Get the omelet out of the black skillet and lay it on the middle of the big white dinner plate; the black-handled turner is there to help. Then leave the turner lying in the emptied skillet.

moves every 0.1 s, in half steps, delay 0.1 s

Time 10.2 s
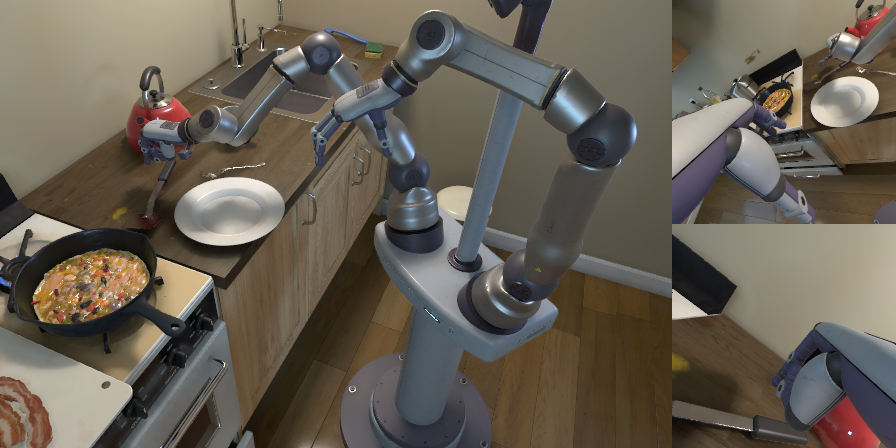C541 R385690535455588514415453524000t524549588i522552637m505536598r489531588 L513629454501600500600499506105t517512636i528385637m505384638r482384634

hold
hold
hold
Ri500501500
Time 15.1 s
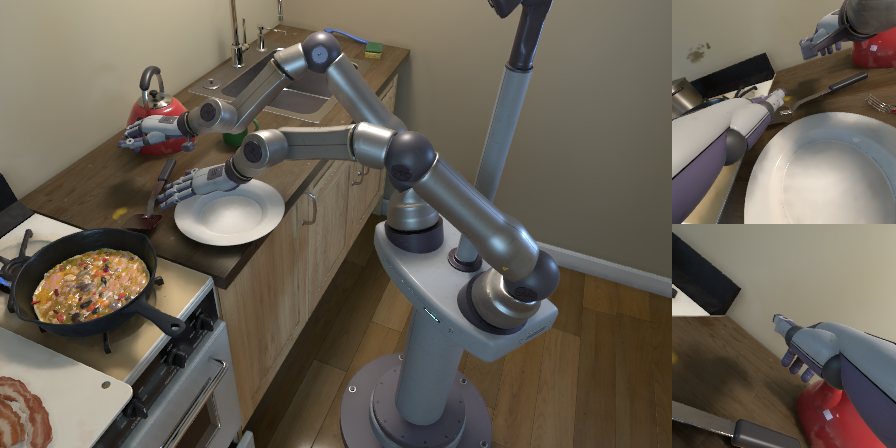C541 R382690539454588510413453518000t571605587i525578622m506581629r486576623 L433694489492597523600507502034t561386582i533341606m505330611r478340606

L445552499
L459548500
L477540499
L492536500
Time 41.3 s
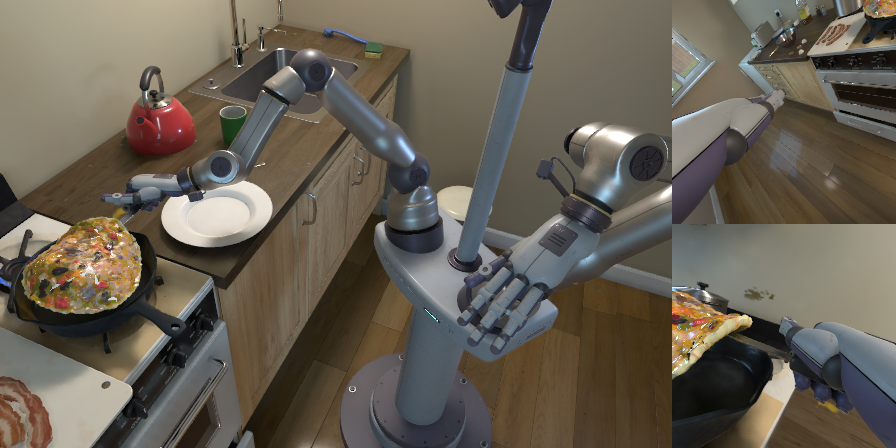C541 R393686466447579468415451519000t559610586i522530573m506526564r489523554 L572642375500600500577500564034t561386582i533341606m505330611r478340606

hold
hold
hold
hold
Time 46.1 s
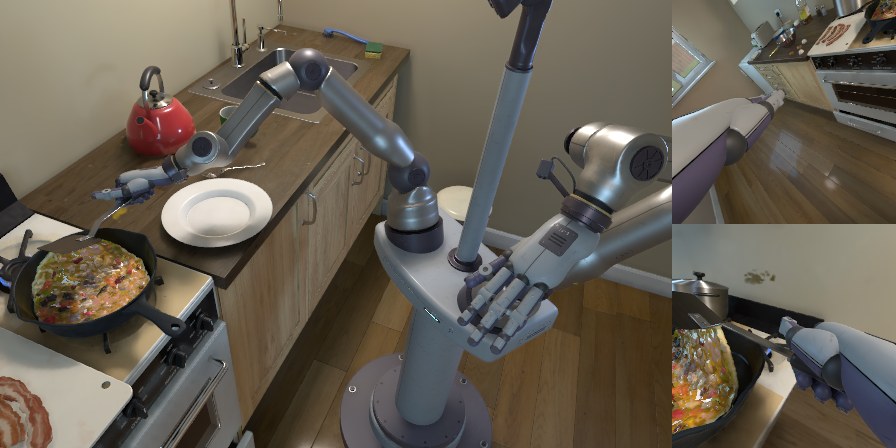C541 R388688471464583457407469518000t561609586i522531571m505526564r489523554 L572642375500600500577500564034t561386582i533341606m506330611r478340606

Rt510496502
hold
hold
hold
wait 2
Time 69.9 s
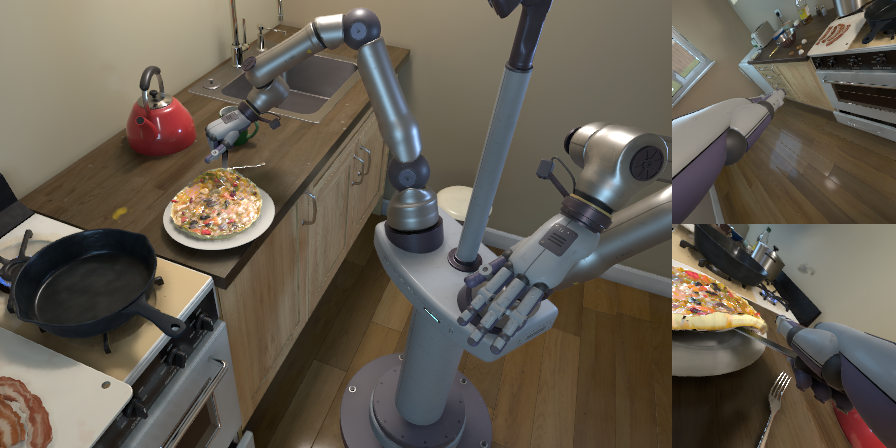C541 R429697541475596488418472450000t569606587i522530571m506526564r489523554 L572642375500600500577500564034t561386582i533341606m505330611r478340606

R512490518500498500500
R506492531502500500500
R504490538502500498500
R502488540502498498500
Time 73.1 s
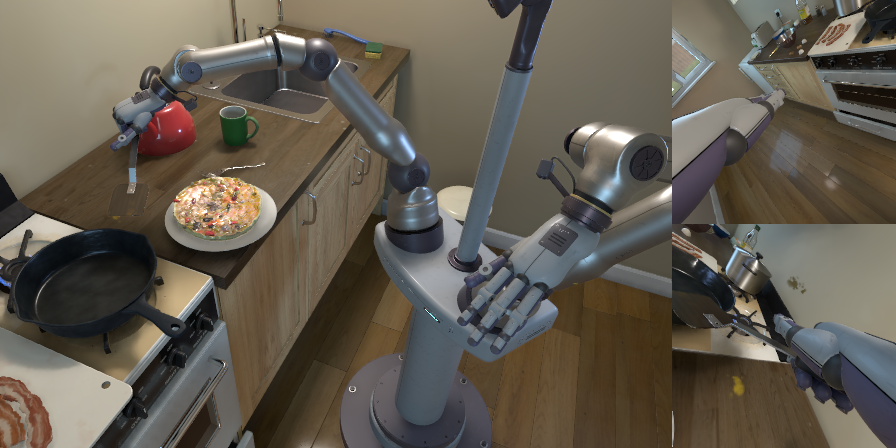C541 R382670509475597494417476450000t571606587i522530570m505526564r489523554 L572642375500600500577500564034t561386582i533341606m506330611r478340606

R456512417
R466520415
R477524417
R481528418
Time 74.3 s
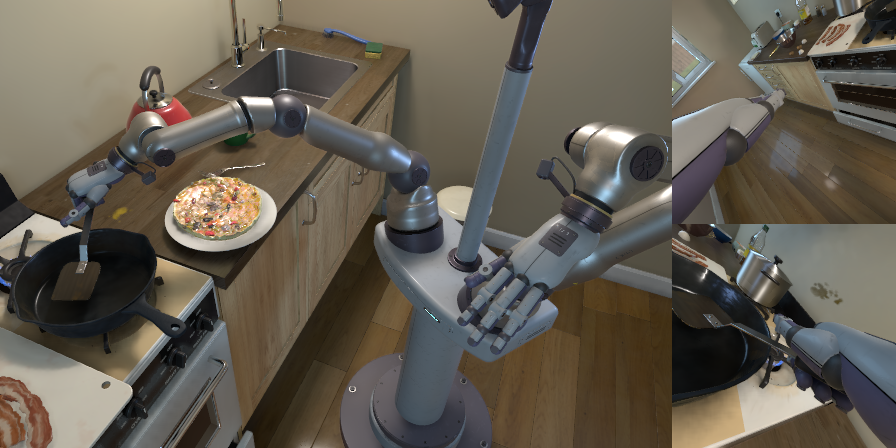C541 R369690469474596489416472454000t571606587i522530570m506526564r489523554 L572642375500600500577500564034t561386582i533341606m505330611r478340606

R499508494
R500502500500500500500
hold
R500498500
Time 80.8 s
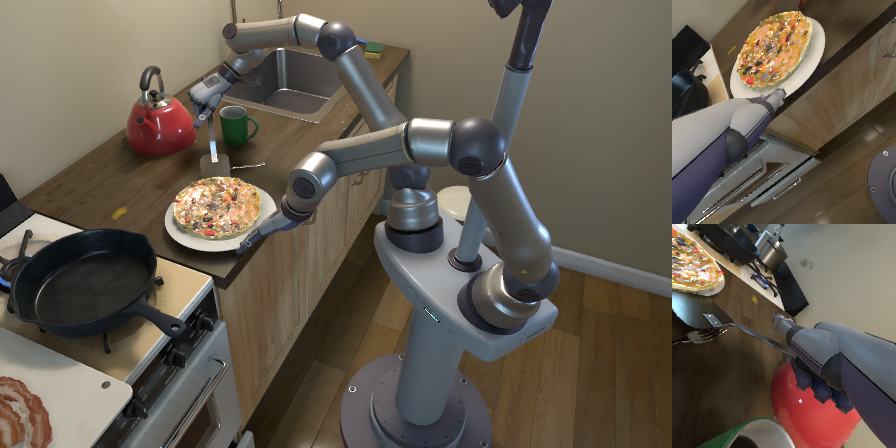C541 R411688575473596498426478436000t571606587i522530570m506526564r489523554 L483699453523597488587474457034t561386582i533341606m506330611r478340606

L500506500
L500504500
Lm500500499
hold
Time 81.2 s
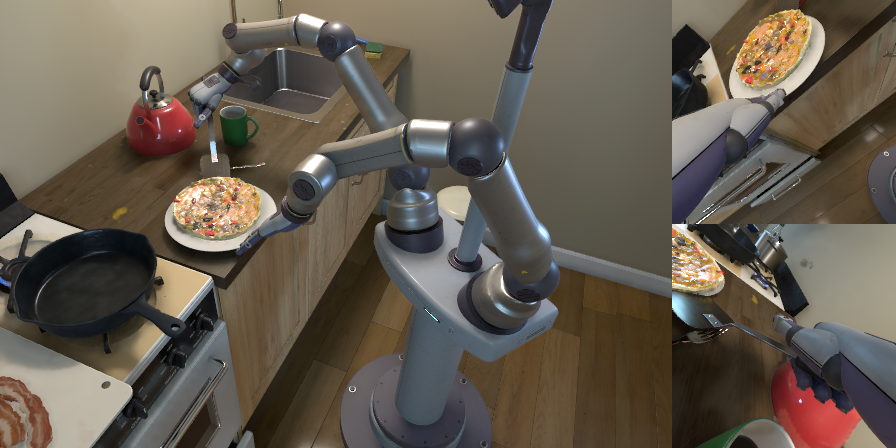C541 R411688575473596498426478436000t571606587i522530570m506526564r489523554 L483700453523597488587475457034t561386582i533341606m505330611r478340606

Lm500501500
Lm500501501
R502500498 Lm500501502
R503502493
R503502487 Lm500501502
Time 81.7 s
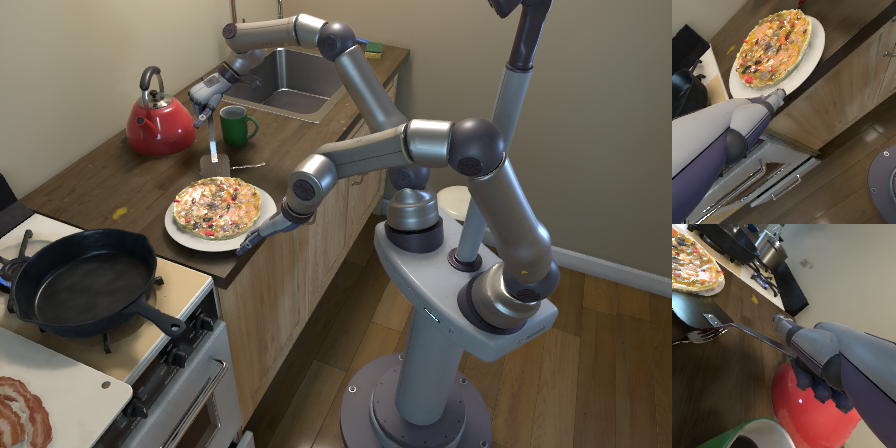C541 R412689575473596498426478436000t571606587i522530570m505526564r489523554 L483700453523597488587474457033t561386582i533341606m505330611r478340606

R504502481 Lm500499500
R505504474
R508506470 Lm500499499
R509508465 Lm500501501
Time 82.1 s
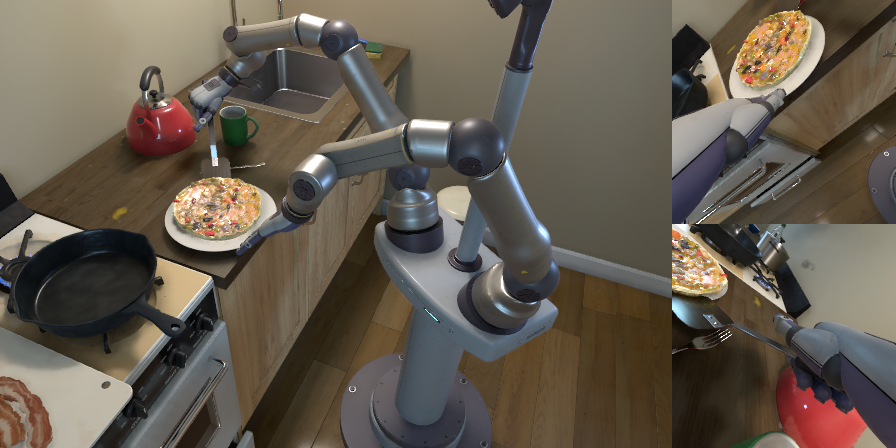C541 R413690571473596498426478436000t571606587i522530570m506526564r489523554 L483700453523597488587475457034t561386582i533341606m506330611r478340606

R508508462 Lm500502502
R509508463 Lm500501501
R511508463 Lm500499498
R510508461498500498500
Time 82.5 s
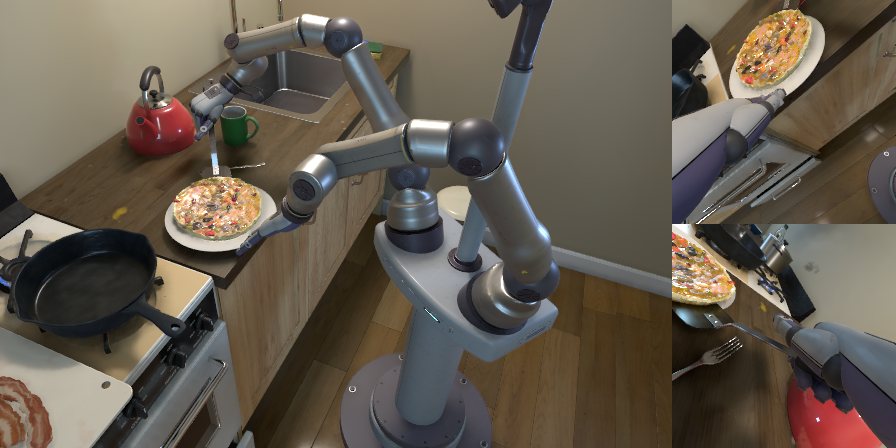C541 R414691564473596498426478436000t571606587i522530570m506526564r489523554 L483699453522597488587475457033t561386582i533341606m505331612r478340606

R509508463
R509508465498500498500
R510506467496500499500 Lm500500501
R509506474496500499500
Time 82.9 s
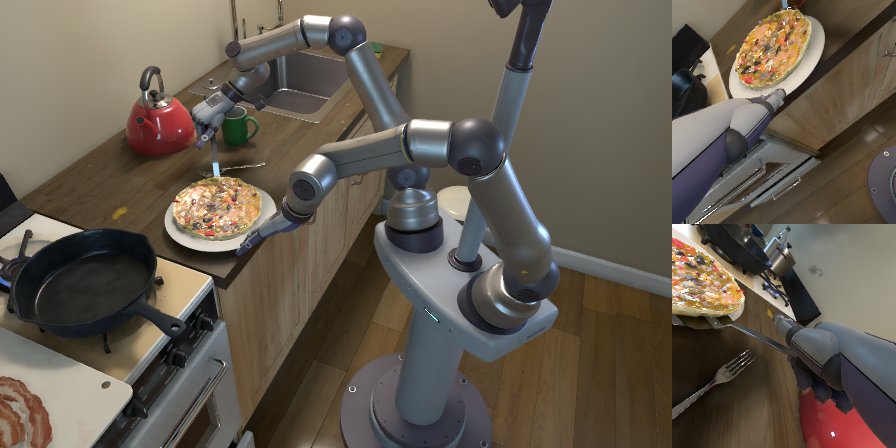C541 R417693555474596497426478436000t571606587i522530570m505526564r489523554 L483700453523597488587474457034t561386582i533341606m506330610r478340606

R506504480496500499500 Lm500499500
R503500487 Lm500499498
R503500493 Lm500499499
hold
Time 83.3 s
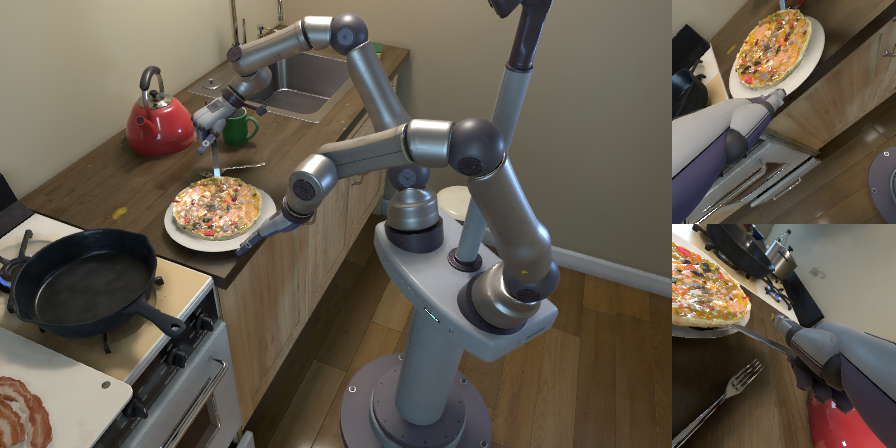C541 R418694551474596496426477437000t571606587i522530571m506526564r489523554 L483700453523597488587475457034t561386582i533341606m505330611r478340606

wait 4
Lm500501500
hold
Lm500500498
Lm500502501
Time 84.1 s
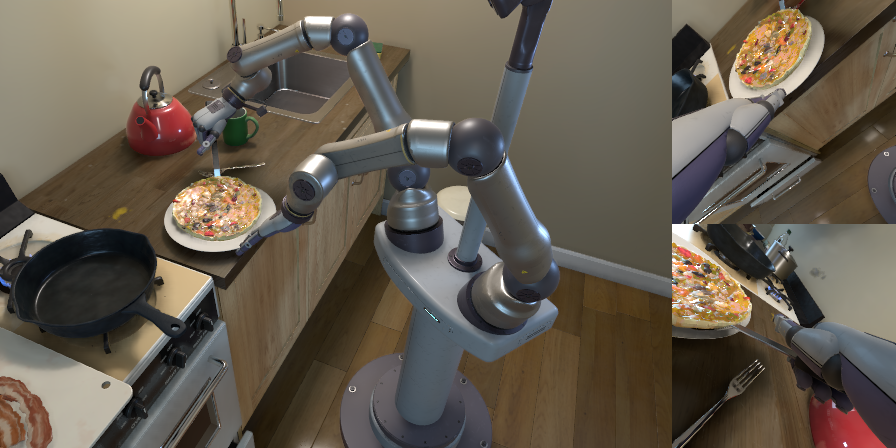C541 R418695551474596496426477437000t571606587i522530571m506526564r489523554 L483700453522597488587475457034t561386582i533341606m505330610r478340606

Lm500500499
Lm500500501
Lm500496496
R502498498 Lm500498498
R503500493496500499500 Lm500499500
R505500485 Lm500502503
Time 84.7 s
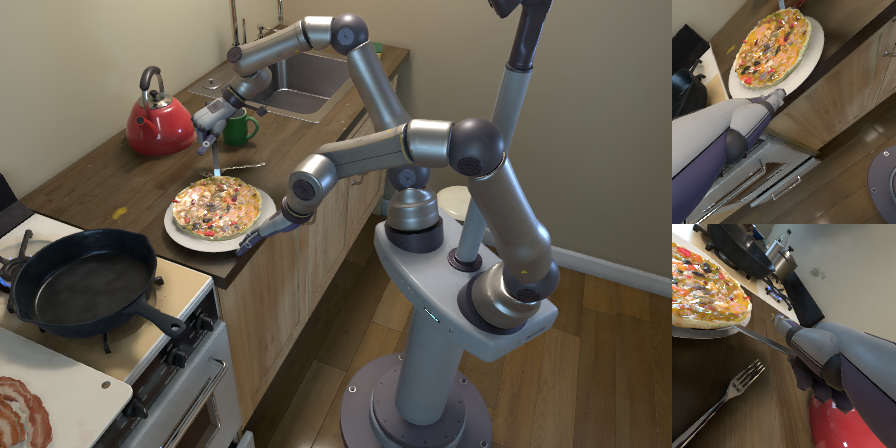C541 R418695551474596496426477437000t571606587i522530571m505526564r489523554 L483700453523597488587474457035t561386582i533341606m506328607r478340606

R508502478493500497500 Lm500502503
R509502474
R509502474493500497500 Lm500501502
R509500476
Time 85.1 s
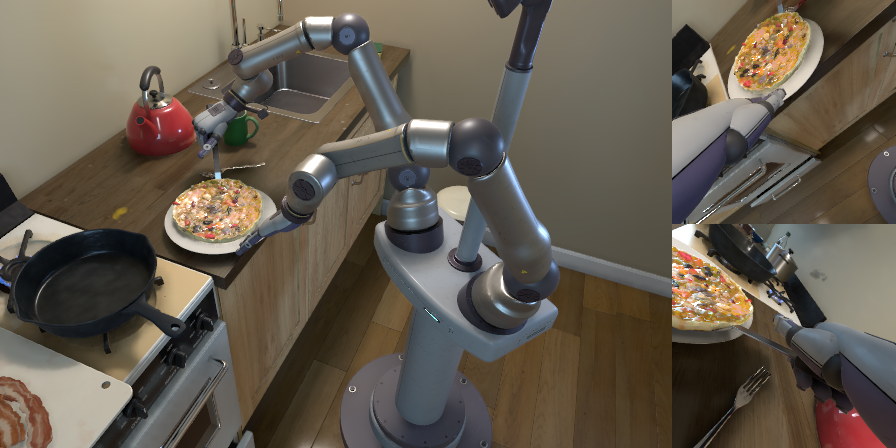C541 R420695546475597493426476437000t571606587i522530571m505526564r489523554 L483700453523597488587474457034t561386582i533341606m505329610r478340606

R507502484496500499500
R504500489496500499500 Lm500500499
hold
R502498498
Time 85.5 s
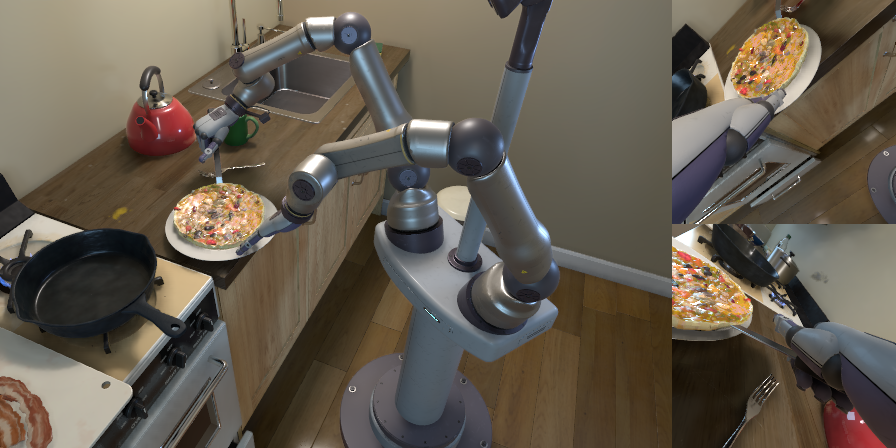C541 R421696543475596492426476438000t571606587i522530571m505526564r489523554 L483700453523597488587474457034t561386582i533341606m506330611r478340606

R502498500
hold
L499494494500504498500
L494484483497510496500
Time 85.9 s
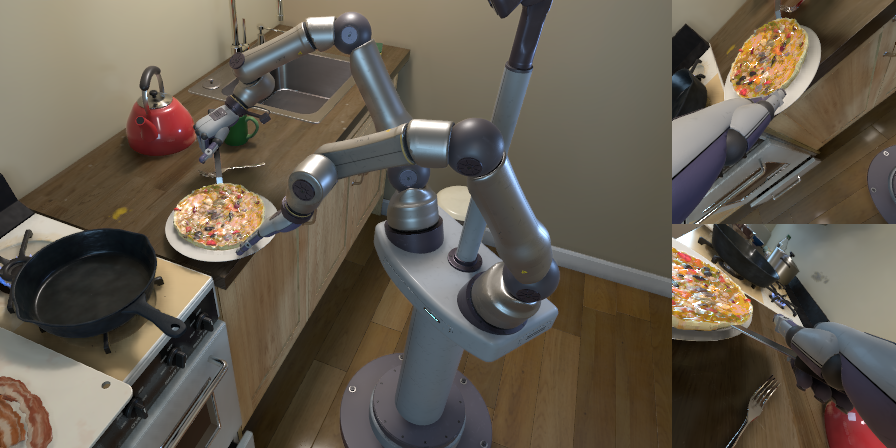C541 R421696543475596492426476438000t571606587i522530571m506526564r489523554 L483699453523597488586474457034t561386582i533341606m505330611r478340606

L487474468495518495500
L483470455492526491500
L477472448490530490500
L473480450487532488500
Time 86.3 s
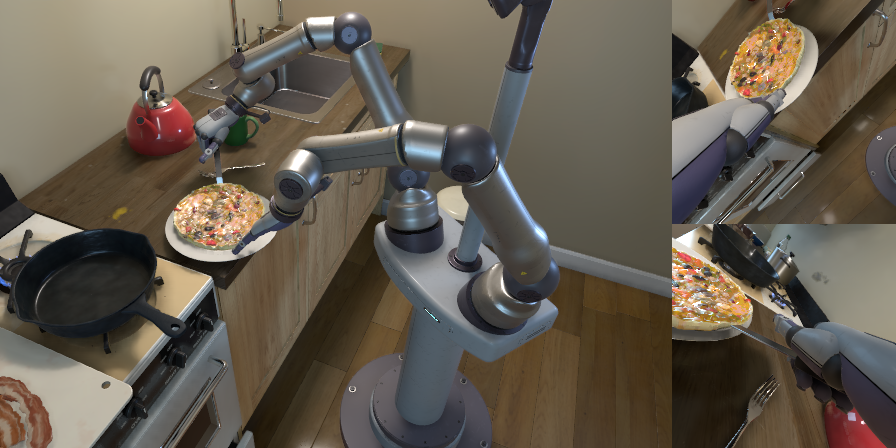C541 R421696543475596492426476438000t571606587i522530571m505526564r489523554 L480694445525595480577468445034t561386582i533341606m506329611r478340606

L472484451487534488500
L472486451489534488500
L472492453490532490500
L474506461490528490500
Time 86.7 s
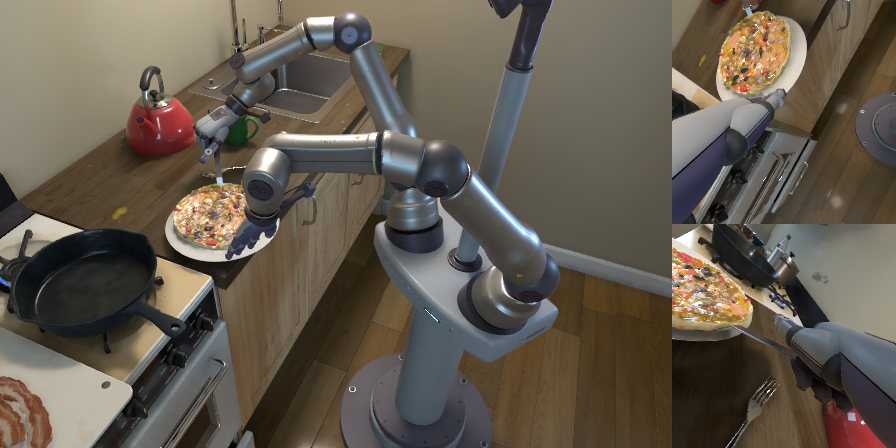C541 R421696543475596492426476438000t571606587i522530571m506526564r489523554 L474690434526590466558457430034t561386582i533341606m506329611r478340606

L477514468490524492500
L481520479493518493500
L488516490495510497500
L493510497
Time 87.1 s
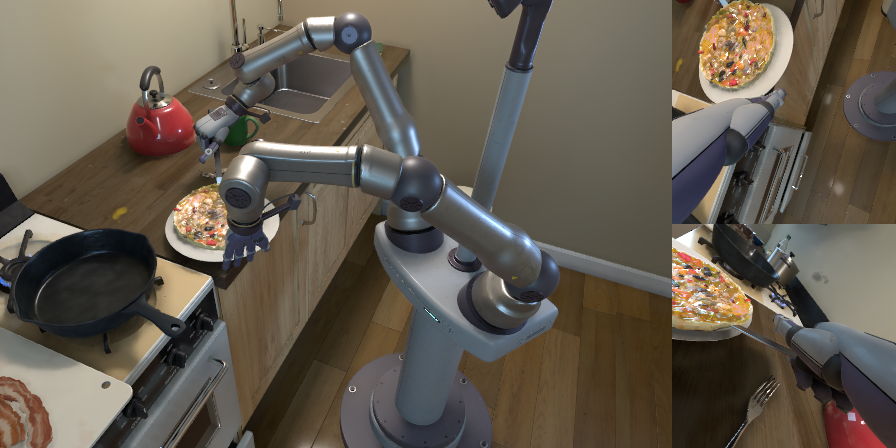C541 R421696543475596492426476438000t571606587i522530571m505526564r489523554 L470693427525587457543450425034t561386582i533341606m505329611r478340606

hold
L500500500500500500500
hold
L498500502
R500496500 L497500507
R500494500 L496500511
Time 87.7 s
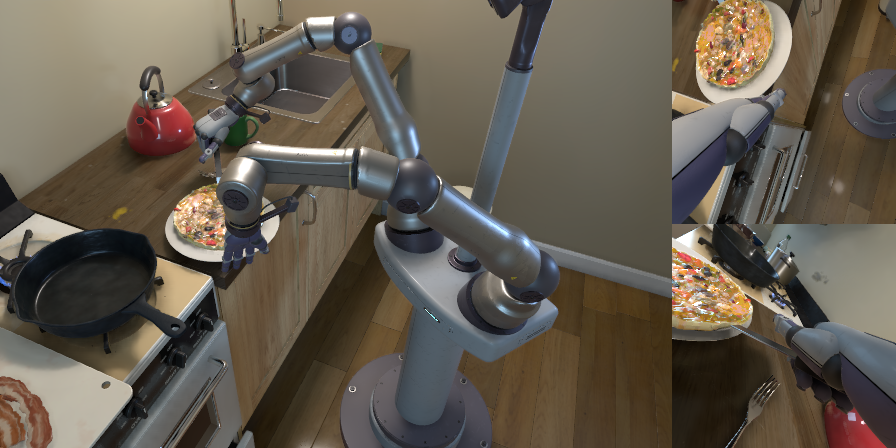C541 R421696543475596492426476438000t571606587i522530571m506526564r489523554 L469694427524587456543450425034t561386582i533341606m506329611r478340606

L493498516
R500496500 L492500520
R500494500 L495500524
L495500524m500502502
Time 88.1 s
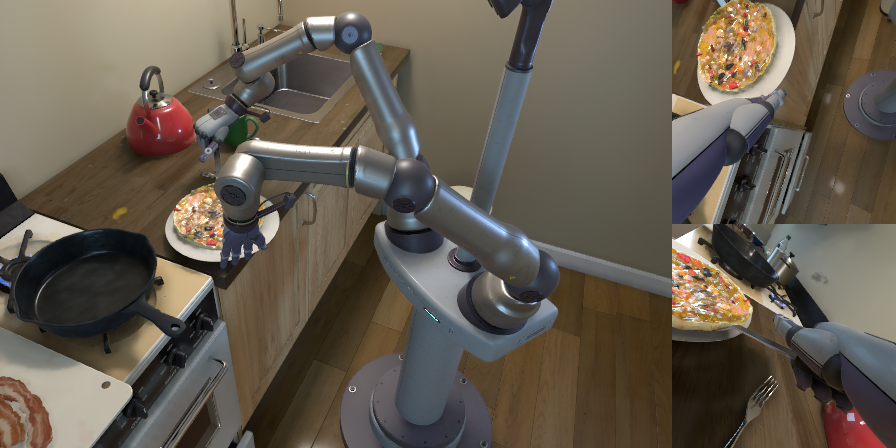C541 R421695543475596492426476438000t571606587i522530571m505526564r489523554 L468694430524587456543450425033t561386582i533341606m505330611r478340606

L492500522
L492500520
L495500515m500497496
L498500511
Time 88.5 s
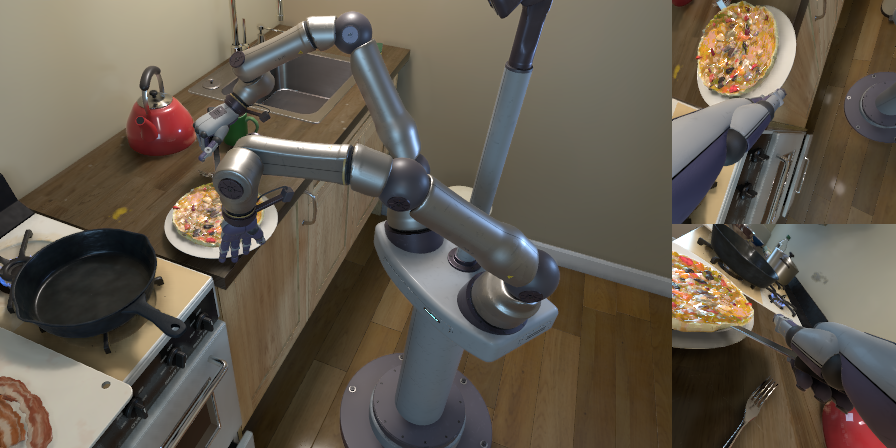C541 R421695543475596492426476438000t571606587i522530571m505526564r489523554 L466694435525587456543450425031t561386582i533341606m505335616r478340606

R502498498 Lm500495493
Lm500494493
Lm500495494
L498498502
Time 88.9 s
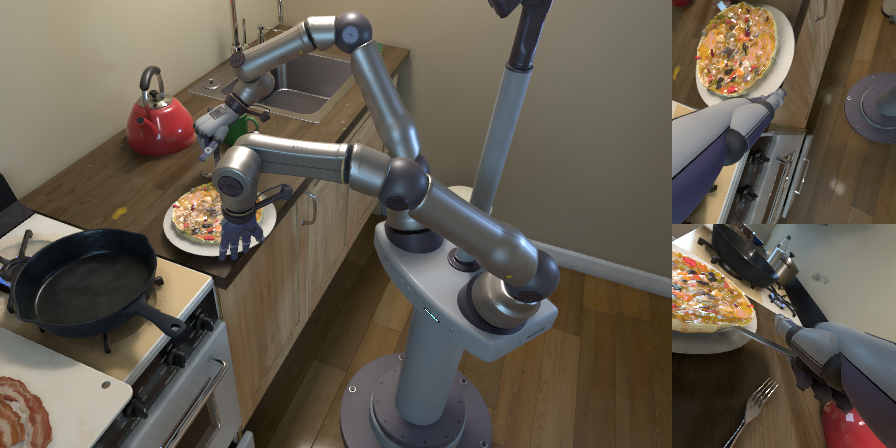C541 R421695543475596492426476437000t571606587i522530571m506526564r489523554 L466694436525586456543450425032t561386582i533341606m506333614r478340606

Lm500496495
hold
L498500502
L498500509
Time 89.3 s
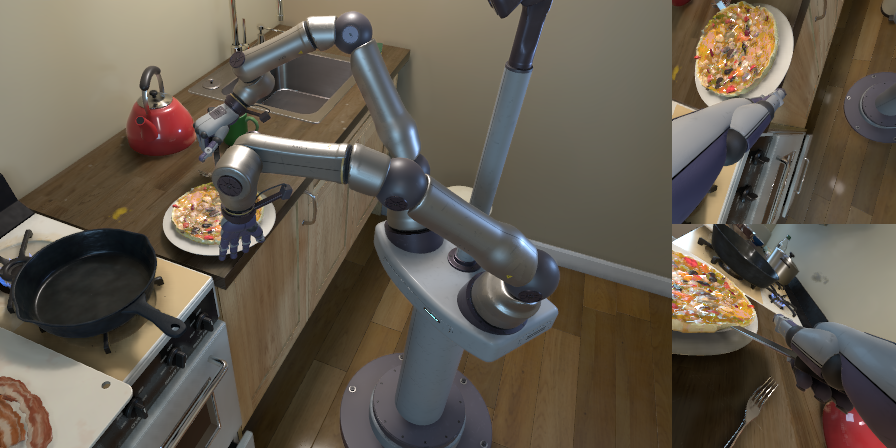C541 R421695543475596492426476438000t571606587i522530571m506526564r489523554 L466694436525586456543449425033t561386582i533341606m506332612r478340606

L495500515m500495495
L496500519
L495500515m500495493
L496500511m500495492
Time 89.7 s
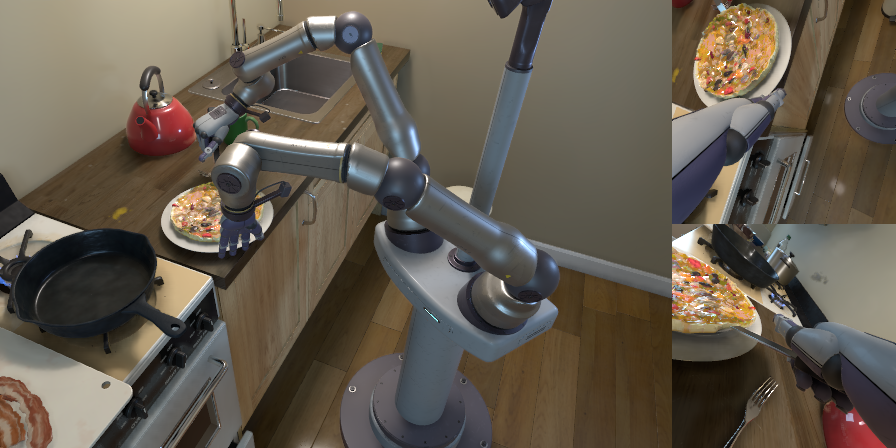C541 R421695543475596493426476438000t571606587i522530571m506526564r489523554 L465694439525586456542449425034t561386582i533341606m506330611r478340606

R500498502
R499496506 Lm500495492
R497496513
R496494521500500500500 Lm500497496
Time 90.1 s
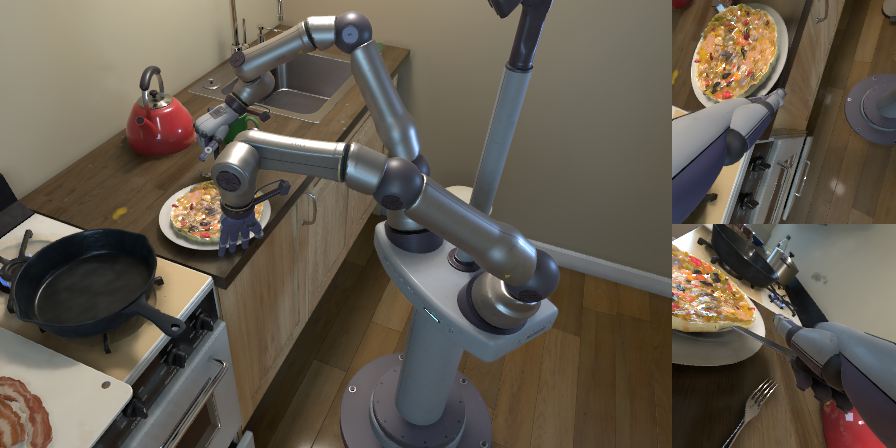C541 R421695544475596492426476438000t571606587i522530571m505526564r489523554 L465694440525586456542449425035t561386582i533341606m506327607r478340606

R494492530
R492488538502500500500 Lm500500501
R490486541502500500500
R488482543502500500500 Lm500501501
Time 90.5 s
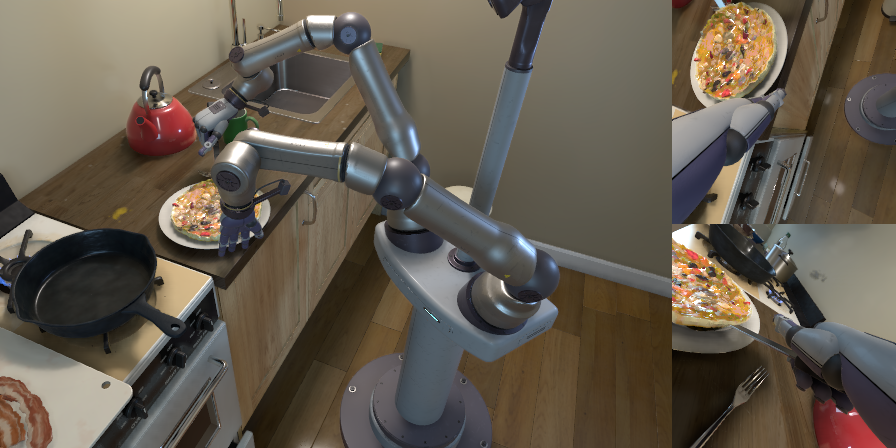C541 R419693551474597495426477437000t571606587i522530571m506526564r489523554 L465694440525586455542449425035t561386582i533341606m506327607r478340606

R487482548502500500500
R486478550502500500500 Lm500501501
R486476550502500500500 Lm500502502
R484470552 L501500496m500502503
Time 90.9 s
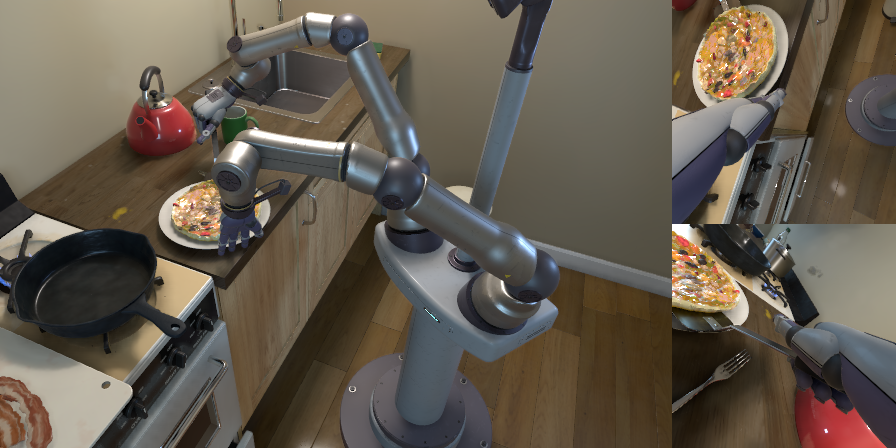C541 R416689561474596499426479436000t571606587i522530571m506526564r489523554 L465694440524587456543450425034t561386582i533341606m506328608r478340606

R484468552500502500500 L504498489
R485464546498502500500 L509494482
R484460532496502499500 L514486477
R482456514491502498500 L519472474
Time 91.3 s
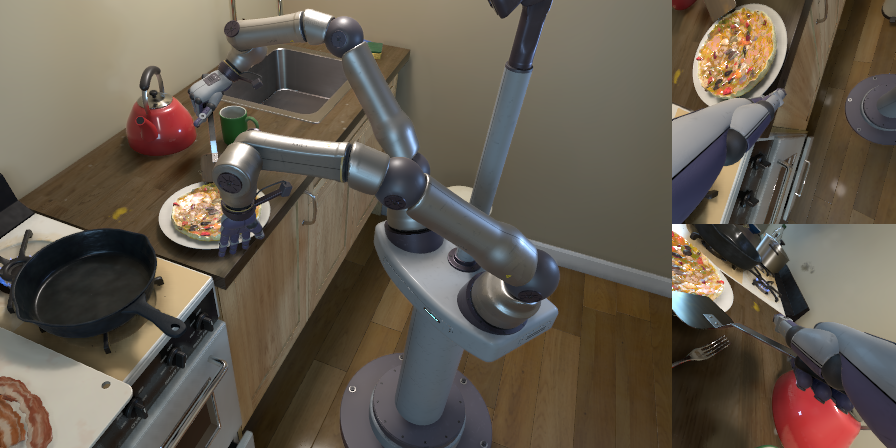C541 R413683571473596499426479436000t571606587i522530570m506526564r489523554 L466693438524587456543450425034t561386582i533341606m505330611r478340606

R481458488491504498500 L529460472500496502500
R483464459492506500500 L539458470501490504500m500500499
R486470433494508499500 L546458466503484505500
R487478417494508499500 L554462466504476509500m500500499
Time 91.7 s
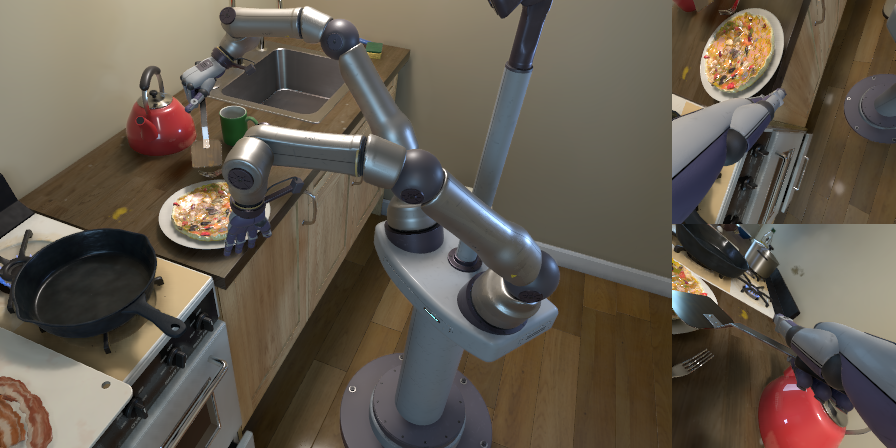C541 R409674568475597495424477439000t571606587i522530570m506526564r489523554 L472686432524587457546451426034t561386582i533341606m505330611r478340606

R487484407496508501500 L562466465506470511500m500500501
R488486402496508501500 L566466464507468513500m500500501
R484488403496506501500 L564466462507468513500
R476490411498506500500 L562466465505470513500
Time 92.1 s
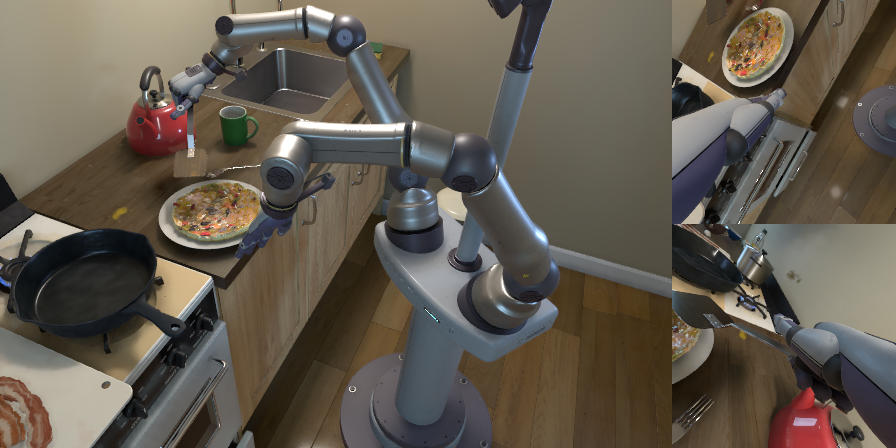C541 R407670549475597494420475445000t571606587i522530570m506526564r489523554 L485678425525591466565458436034t561386582i533341606m505330611r478340606

R464494412498504500500 L564466462505468513500m500499499
R450498416498504500500 L566466464507468513500m500499498
R440502418498504500500 L566468464506468511500
R437500421498504500500 L564468464506470511500
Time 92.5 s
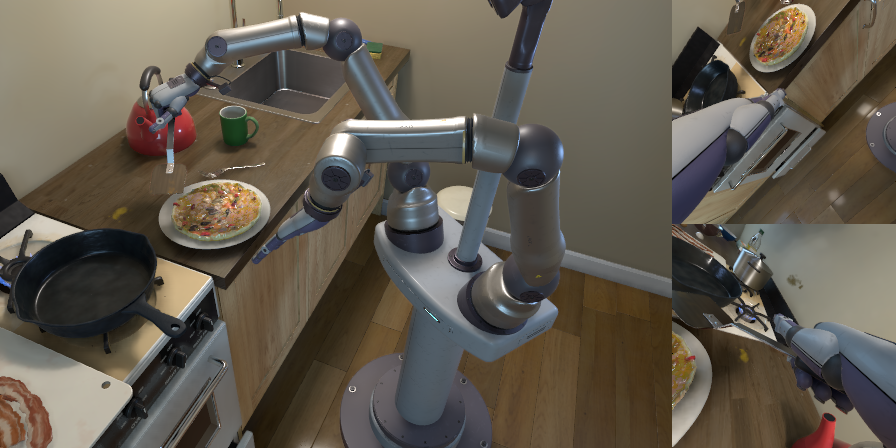C541 R397669527475597494418475448000t571606587i522530570m506526564r489523554 L501670416522595477584469455034t561386582i533341606m506329610r478340606

R435502421498504500500 L566466462505468513500
R435502423 L564466464505468513500
R439504423498502502500 L564466464504470511500
R447508421498504502500 L566468464506470511500
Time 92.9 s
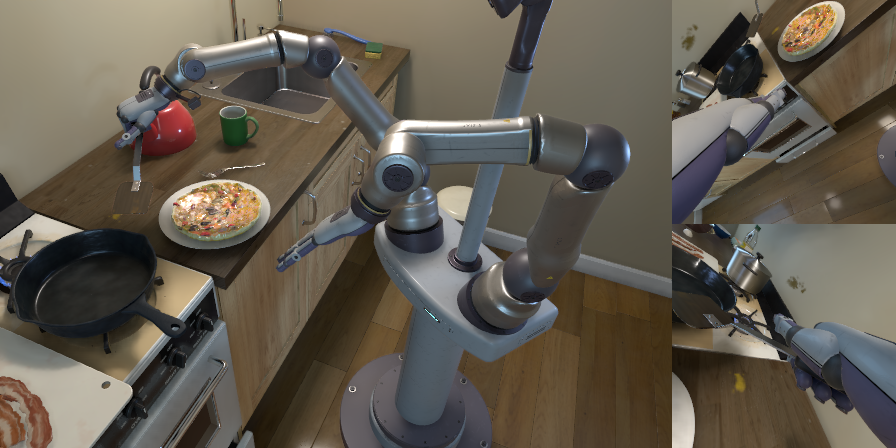C541 R385669513475597494417476450000t571606587i522530570m505526564r489523554 L513664410518597485594478473034t561386582i533341606m505329610r478340606

R457514421 L568466464506468511500
R467520421 L564466464504468511500
R475524419 L566466464505468513500
R481524418 L568468464507468513500
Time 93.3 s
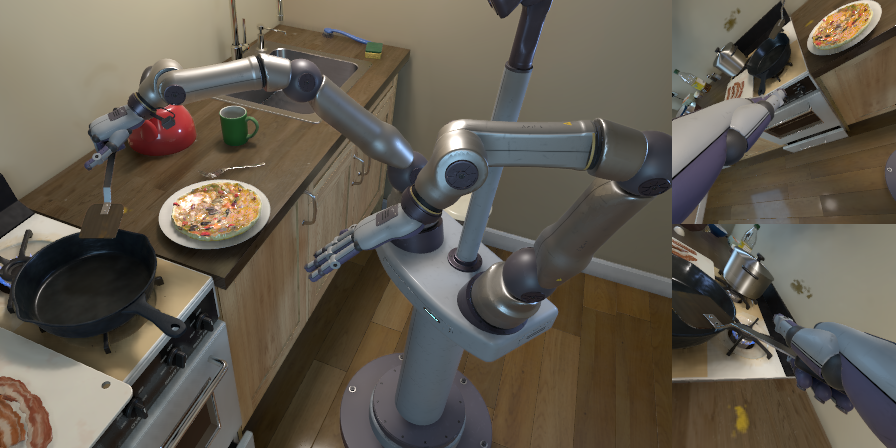C541 R375673493475597494416475452000t571606587i522530570m505526564r489523554 L529656402511599493599489499034t561386582i533341606m505329610r478340606

R482528424 L564468464506470511500
R486534429498500500500 L562468465504470511500
R486540442494500499500 L554474473504474509500
R488546453492500500500 L539482480503482505500
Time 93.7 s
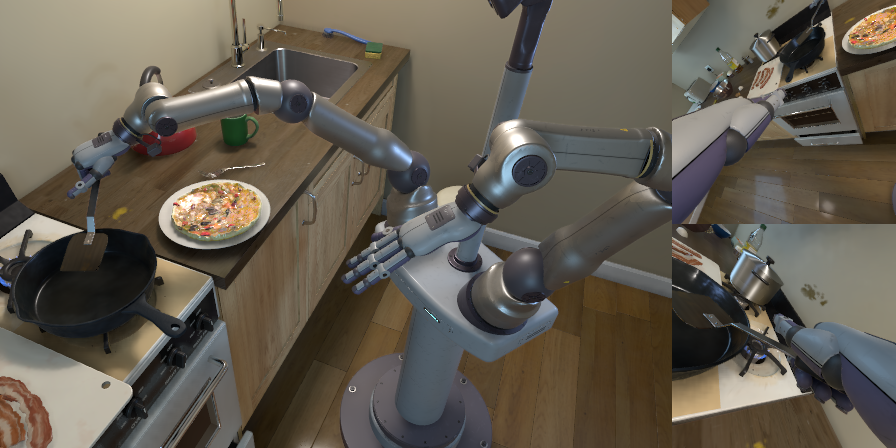C541 R371680477475597494416475452000t571606587i522530570m506526564r489523554 L543649394502600499598499522034t561386582i533341606m506329610r478340606

R491550465492500500500 L520490490500490502500
R492548471492500500500 L509494494
R494542479492500500500 L502500500500500500500
R495530487494500501500
